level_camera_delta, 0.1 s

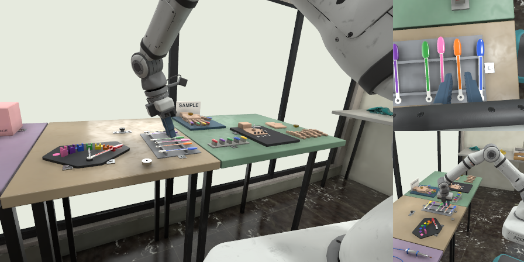R -72 198 640, 30 94 17, 47 1 -88, 21. Camera 1060, 2 28 96, 100 -7 0

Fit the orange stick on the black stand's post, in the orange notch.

R503516502500502500500
